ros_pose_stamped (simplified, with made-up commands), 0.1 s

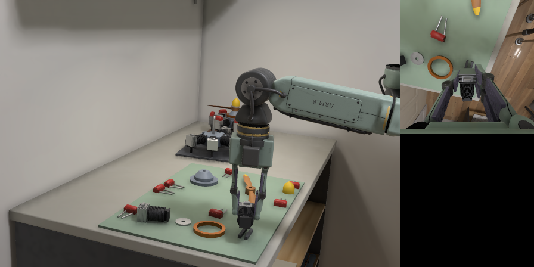R 507 399 67, 0 0 -100, -97 -26 0, 31. Base. Camera 260 1296 442, 36 -90 -24, -92 -38 5
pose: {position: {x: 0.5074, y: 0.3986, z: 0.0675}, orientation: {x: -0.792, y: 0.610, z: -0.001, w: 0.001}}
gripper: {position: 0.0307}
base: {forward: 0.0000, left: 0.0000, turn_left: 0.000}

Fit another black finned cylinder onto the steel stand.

pose: {position: {x: 0.5348, y: 0.3488, z: 0.0809}, orientation: {x: -0.804, y: 0.595, z: -0.001, w: -0.001}}
gripper: {position: 0.0189}
base: {forward: -0.0002, left: -0.0001, turn_left: 0.000}
